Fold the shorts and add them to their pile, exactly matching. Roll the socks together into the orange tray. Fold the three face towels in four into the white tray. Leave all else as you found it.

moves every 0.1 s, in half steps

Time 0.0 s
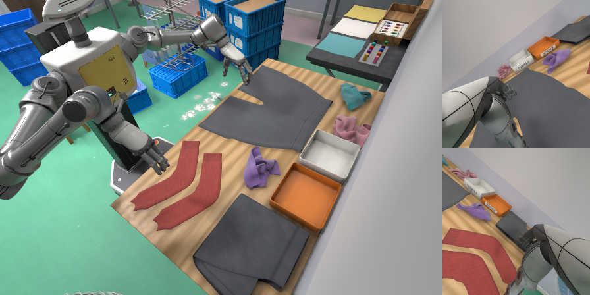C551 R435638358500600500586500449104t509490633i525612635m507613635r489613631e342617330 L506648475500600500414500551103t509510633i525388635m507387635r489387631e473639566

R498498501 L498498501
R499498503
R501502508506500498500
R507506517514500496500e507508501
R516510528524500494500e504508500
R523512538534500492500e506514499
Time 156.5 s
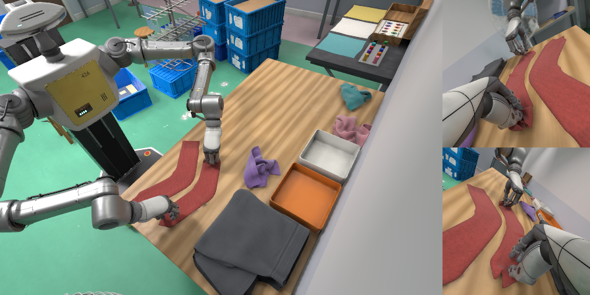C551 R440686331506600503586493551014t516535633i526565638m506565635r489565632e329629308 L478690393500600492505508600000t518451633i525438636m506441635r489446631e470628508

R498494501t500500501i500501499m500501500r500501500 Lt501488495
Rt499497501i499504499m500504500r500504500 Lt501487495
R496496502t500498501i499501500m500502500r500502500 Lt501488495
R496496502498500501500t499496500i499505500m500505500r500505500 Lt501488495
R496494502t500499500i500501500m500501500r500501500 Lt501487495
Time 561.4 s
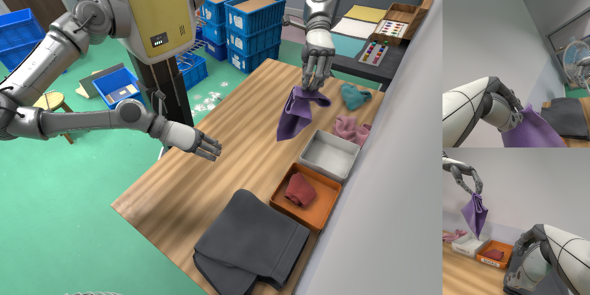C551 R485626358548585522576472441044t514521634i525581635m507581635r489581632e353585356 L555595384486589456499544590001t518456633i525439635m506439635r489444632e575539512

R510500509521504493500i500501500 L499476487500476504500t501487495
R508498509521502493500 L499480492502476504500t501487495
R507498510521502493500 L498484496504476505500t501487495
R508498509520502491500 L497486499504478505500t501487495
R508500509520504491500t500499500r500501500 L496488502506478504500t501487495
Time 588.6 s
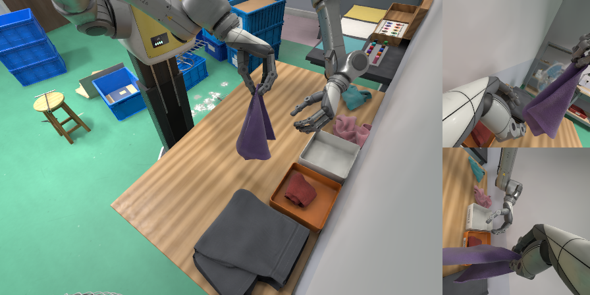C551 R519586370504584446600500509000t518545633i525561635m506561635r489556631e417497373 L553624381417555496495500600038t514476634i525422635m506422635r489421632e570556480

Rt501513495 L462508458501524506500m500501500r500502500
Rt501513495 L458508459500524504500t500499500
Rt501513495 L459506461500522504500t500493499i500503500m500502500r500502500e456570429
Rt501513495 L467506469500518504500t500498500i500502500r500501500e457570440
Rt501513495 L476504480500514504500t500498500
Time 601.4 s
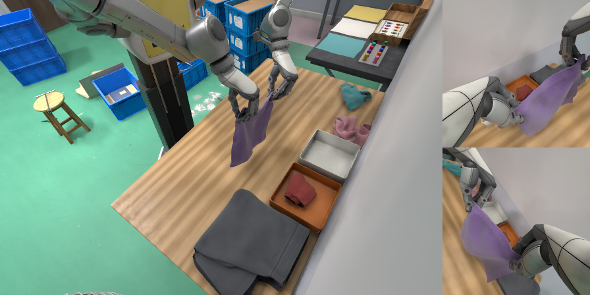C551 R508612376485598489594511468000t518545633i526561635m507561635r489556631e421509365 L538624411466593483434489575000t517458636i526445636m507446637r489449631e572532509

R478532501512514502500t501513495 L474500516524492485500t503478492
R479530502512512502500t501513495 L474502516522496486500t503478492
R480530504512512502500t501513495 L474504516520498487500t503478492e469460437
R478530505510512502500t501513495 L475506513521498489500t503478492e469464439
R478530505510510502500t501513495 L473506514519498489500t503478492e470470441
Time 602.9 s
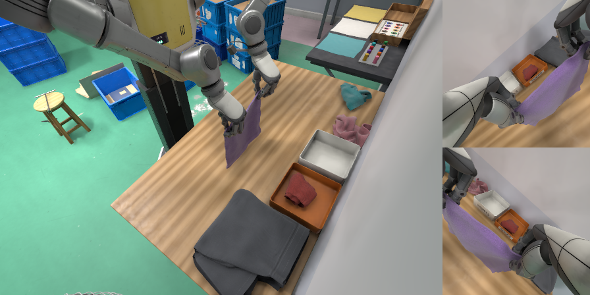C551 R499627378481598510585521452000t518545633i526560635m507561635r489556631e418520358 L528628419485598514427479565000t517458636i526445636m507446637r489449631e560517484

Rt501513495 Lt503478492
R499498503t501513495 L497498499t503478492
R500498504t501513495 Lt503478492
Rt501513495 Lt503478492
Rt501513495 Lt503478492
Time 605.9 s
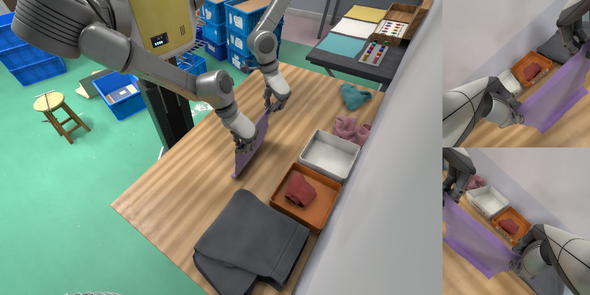C551 R508640371481598510585521452000t518545633i526560635m507561635r489556631e426531356 L538640413484598514427479565000t517458636i526445636m507446637r489449631e565530482

R526514480499500498500t501513495 L527516482499500498500t503478492
R526516480t501513495 L527516482497498497500t503478492
R526516480498500496500t501513495 L526518480t503478492
R528518479t501513495 L528518479497500497500t503478492
R528518479498500494500t501513495 L529518481t503478492
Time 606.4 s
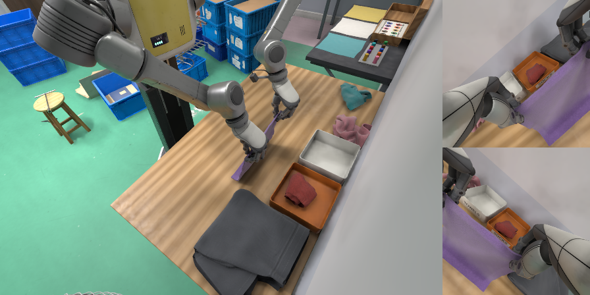C551 R516646365483598509586519452000t518545633i526560635m507561635r489556631e432536357 L546646407486598513426481565000t517458636i526445636m507446637r489449631e566535480

R526520480t501513495 L527518482497500497500t503478492
R526524480496500495500t501513495 L529522481496500495500t503478492e500524485
R528526479495500493500t501513495 L528526479495500493500t503478492
R528530479496500491500t501513495 L530530478495500493500t503478492
R528532479496500491500t501513495e517548499 L529532481492500492500t503478492
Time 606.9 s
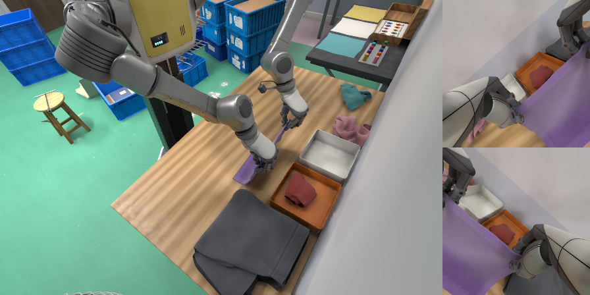C551 R524652359487599507586514452000t518545633i526561635m507561635r489556631e436545356 L553652402489599510426485565000t517458636i526445636m507446637r489449631e566541478

R525532483493500490500t501513495 L525532483492500491500t503478492
R520530487493500488500t501513495 L519530488492500491500t503478492
R511528491493500488500t501513495 L512526493490500491500t503478492
R506526493493500488500t501513495 L507524495489500490500t503478492
R503522497494500485500t501513495 L506524498488500488500t503478492
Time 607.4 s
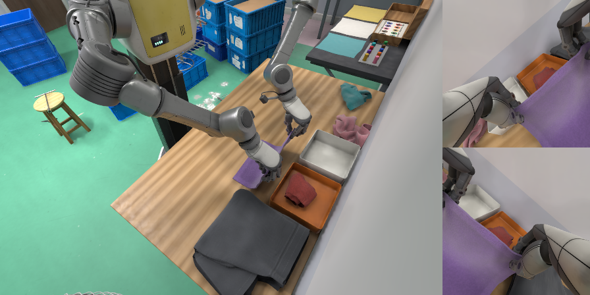C551 R529660356496600501587504452000t518545633i526561635m507561635r489556631e435558355 L559660398498600503425496566000t517458636i526445636m507446637r489449631e568551477

R503522497493500483500t501513495 L504524498488500488500t503478492
R501520497491500484500t501513495 L502520499488500488500t503478492e499534494
R498518501491500484500t501513495 L500516500487500486500t503478492e500532496
R493514503491500484500t501513495 L495514504487500486500t503478492
R488512507490500482500t501513495 L489510509487500486500t503478492
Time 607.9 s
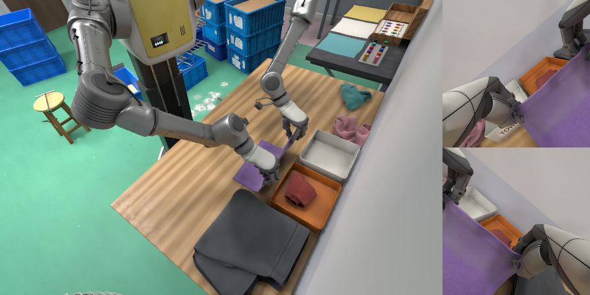C551 R530665355511599493587487452000t518545633i526561635m507561635r489556631e428572352 L560666397511599491426514565000t517458636i526445636m507446637r489449631e569561477

R483508512492500482500t501513495e467548495 L481508512487500486500t503478492e505544507
R476508515492500482500t501513495e461548495 L478506514487500486500t503478492e506556515
R475506517490500482500t501512496e462550497 L476508519487500486500t503478492
R472508521490500482500t501512496e461554500 L475508522487500484500t503478492
R471510519490500482500t501512496e463548501 L472508521485500485500t503478492
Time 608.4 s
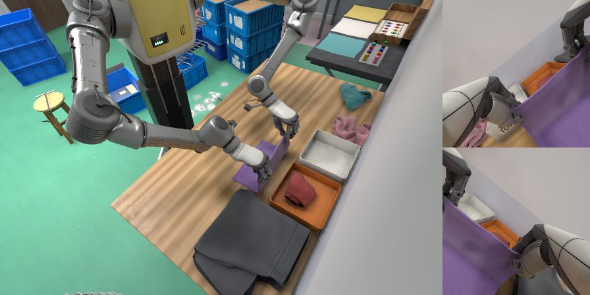C551 R525667358527595485583469454000t518546633i526561635m507561636r489556631e418584350 L555667401524595480429531563000t517458636i526445636m507446637r489449631e570572480

R471512519490500482500t501512495r500499500e464550502 L471510519486500487500t503478492e494554507
R473514518490500482500t501512495m499494497 L473512518487500486500t503478492e496568515
R474516520491500484500t501512495i497489496 L474516520487500486500t503478492
R472518521491500484500t501512495 L475520522487500486500t503478492
R472522521493500483500t501512495 L475522522487500486500t503478492
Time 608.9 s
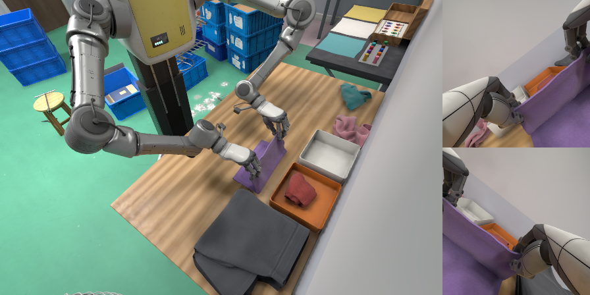C551 R519671363540589477577454457000t518546633i525561635m506560635r489555631e409596352 L549671405535588469433547558000t517458636i526445636m507446637r489449631e568586482

R472526521493500483500t501512495 L472524521487500486500t503478492e483560501
R474528520491500484500t501512495 L472526521490500487500t503478492e481568511
R476528519492500486500t501512495 L476528519491500489500t503478492e481564511
R477526517493500488500t501512495 L479528518489500490500t503478492e480562513
R478528514493500488500t501512495 L479528516489500490500t503478492e478564520
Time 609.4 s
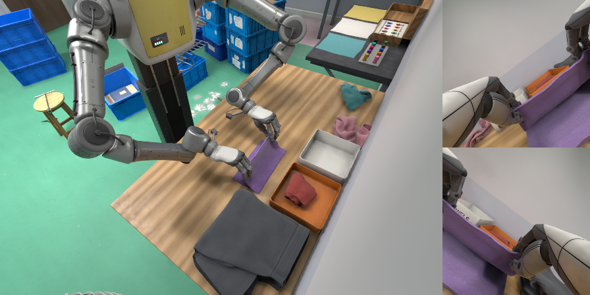C551 R513678367551581471571441460000t518546633i525561635m506560635r489555631e402608356 L543678409544581461439559553000t517458636i526445636m507446637r489449631e563602484

R480530513493498490500t501512495 L480528513492500491500t503478492e478564525
R484528513496498491500t501512495 L484528513494500492500t503478492e479556522
R487522510497500493500t501512495 L485524511495500493500t503478492e481544517
R492514506t501512495 L491514508t503478492
Rt501512495 L497504503497500499500t503478492
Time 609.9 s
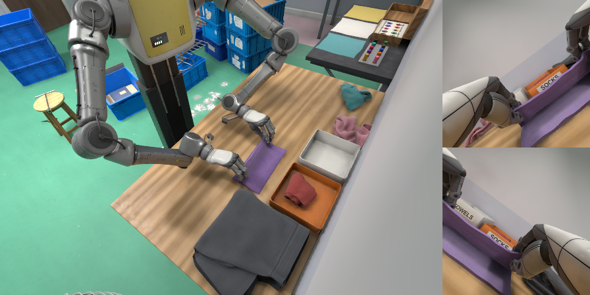C551 R510684369556577468567436463000t518546633i525561635m506560635r489555631e400615359 L540684412549577458442564551000t517458636i526445636m507446637r489449631e559614489

Rt501512495 Lt503478492
Rt501512495 Lt503478492
Rt501512495 Lt503478492
Rt501512496 Lt503478492
Rt501512496 L501498502t503478492
Rt501512495 L502498504t503478492
Rt501512495 Lt503478492
Rt501512495 Lt503478492
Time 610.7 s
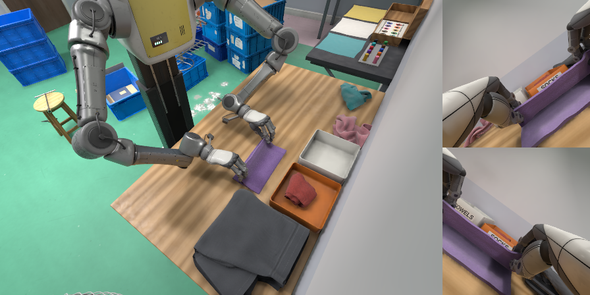C551 R510684369556577469567436463000t518546633i525561635m506560635r489555631e400615359 L540684412549576458442565550000t517458636i526445636m507446637r489449631e559614489

Rt501512495 Lt503478492
Rt501512495 Lt503478492
R499500503499500498500t501512495 L499502503t503478492
R497504503t501512495 L495506504499500498500t503478492
R495510504498500496500t501512495 L492510508t503478492
R493514505t501512495 L489514509497500497500t503478492e489522509
R493514505497500497500t501512495 L487514510497500497500t503478492e487528514
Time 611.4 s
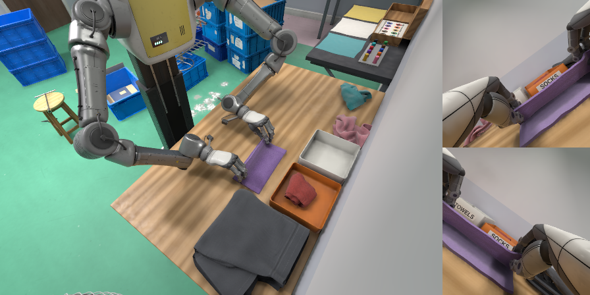C551 R509686369557576468566434463000t518546633i525561635m506560635r489555631e400617360 L539686413550575457443566550000t517458636i526445636m507446637r489449631e557617490

R495512504t501512495 L489512509t503478492e487526516
R497508503499500498500t501511496i499490497m500496498r500501500 L492510508499500498500t502480493i496511496m499507496r500499501e492518512
Rt500504499i499495498m500499499r500504500 L495504504t501489495i498504498m499501497r500494501
R498500501t499495501i500501499m501503500r500508500 Lt500501498i499494500m500493498r500488501
Rt498491502i500504500m501504501r500509500 Lt499506499i499494499m500490499r500492499
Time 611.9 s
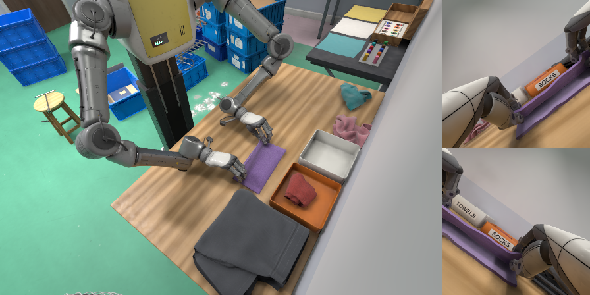C551 R509688370558574467565433464000t518545633i525562635m506561635r489559631e400618361 L537688414551574456444567549000t517459635i525444636m506444635r489443632e555621493

Rt498490501m500504500 Lt499505499i500489499m500489500r500492500
Rt499494501 Li500489498m500495500
Rt500498500m500501500 Lt500501500i500495500
hold
Rt500501500
hold
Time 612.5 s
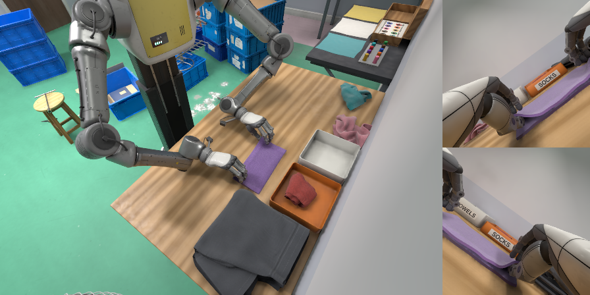C551 R509688370558575467565433464013t516536634i525565636m507565635r489565631e400619361 L537688414551574456444567549013t516464634i524434635m506435635r489435632e555621493

R500496500 L499496503i500501500
hold
R499494503 L501494502
hold
R498496501501500502500t500499500i500501500m500501500r500501500 L498496501501500502500t500501500i500499500m500499500r500499500
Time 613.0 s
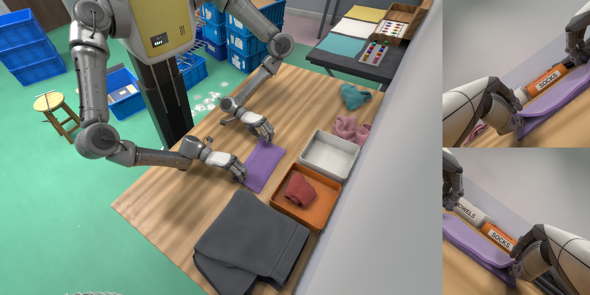C551 R509687370558575467565433464013t516536634i525565636m507565635r489565631e400618361 L537687414551574456444567549012t516464634i524435635m506435635r489435632e556621493

R498496501504500509500 L496496502506500508500
R497494503509500516500t500498500i500502500m500502500r500502500e505478487 L497496503513500514500t500502500i500498500m500498500r500498500
R497494503513500520500 L497496503516500517500
R497494503512500523500t500498500i500502500m500502500r500502500 L497494503517500519500t500502500i500498500m500498500r500498500
R495494504512500523500 L495494504518500521500
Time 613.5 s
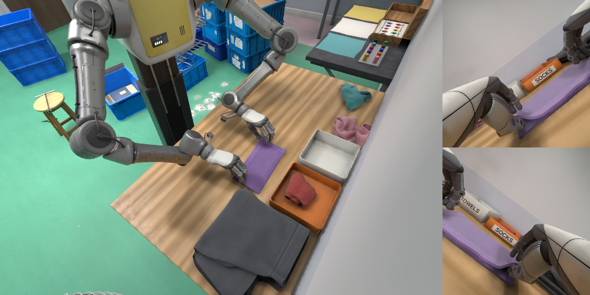C551 R508687370545585474575448458018t516534634i525567636m507568635r489568631e400613358 L536687414540585466436552556017t516466634i524433635m506432635r489432632e559617494

R495494504511500521500t500498500i500502500m500502500r500502500 L495494504517500519500t500503500i500497500m500498500r500497500e518472501
R495496504511500519500t500498500i500502500m500502500r500503500 L495496504513500516500m500498500
R496496502510500518500t500498500i500502500m500502500e518468486 L497496503513500514500t500502500i500497500m500498500r500497500
R495496504510500518500t499497500i500503500m500503500r500503500 L497498503513500514500t500503500i500497500m500497500r500497500
R495496504509500516500m500502500 L497496503513500514500
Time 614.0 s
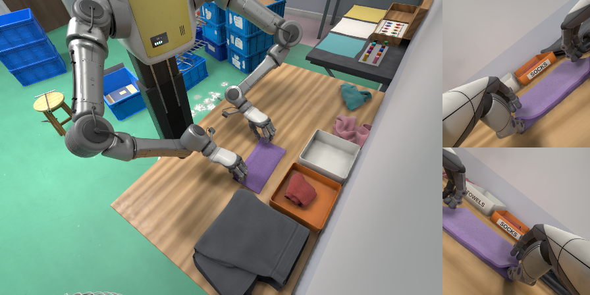C551 R506687371530594483582465454025t515530634i525571636m507571636r489572631e403605354 L535687416527594477429535562025t515470634i524429635m507429635r489428632e563611495

R495498504508500514500t499496500i500504500m500504500r500504500 L495498504512500512500t499504500i500497500m500496500r500496499
R494498502507500512500t500498500i500502500m500502500r500501500 L496496506509500511500t500502500m500498500r500498499
R496496502505500511500t499496500i500504500m500504500r500504500 L497496503506500508500t499504500i500496500m500496500r500496500e507484497
R497492503503500507500t500499500i500501500m500501500r500501500 L497492503504500505500t500502500i500498500m500498500r500498500
R496480506t500497500i500503500m500503500r500503500 L493482505t500503500i500497500m500497500r500497500
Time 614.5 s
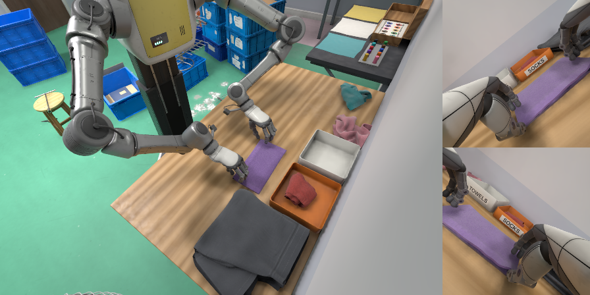C551 R505686372522597488585475453033t515526634i525575636m507575636r489576631e406600353 L534686417519597484427525564033t514474634i524424635m507424635r489424631e565608495

R491470508i500501500m500501500e500476491 L490472507
R487462510t500497500i500503500m500503500r500503500 L486462508t500502500m500498500r500498500
R486462508i500501500m500501500r500501500 L489462509500500500500t500502500i500498500m500498500r500498500
R490466507t500498500i500502500m500502500r500502500 L491466508
R493476505 L494476507e507484495
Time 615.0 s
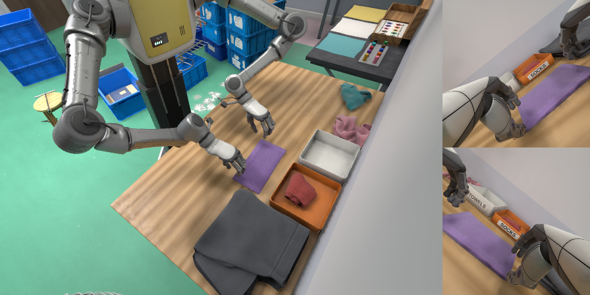C551 R503678373522597488585475453039t514523634i525578636m507578636r489579632e404594350 L532678418519597484427525564039t514477634i524421635m507421635r489421631e566605496

R497486503 L495488504e504488494
Le501496497
hold
hold
L498498501
hold
hold
L498498501
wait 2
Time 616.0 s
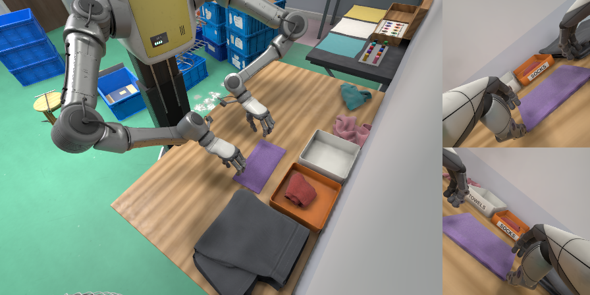C551 R502677374522597488585475453040t514523634i525579636m507579636r489579632e404593350 L531677418519597484427525564039t514477634i524421635m507421635r489421631e566604496

R494498501498500496500 L499496498500506500500t500501500i500499500m500499500r500499500
R488496498497500493500 L498496494497512499500t500502500
R485494496493500490500 L499494492497516497500t500502500i500498500m500498500r500498500
R482492493493498488500 L500492489495518498500m500499500r500499500
R481492491492498486500e468510501 L501490487495520498500t500502500i500498500m500498500r500498500
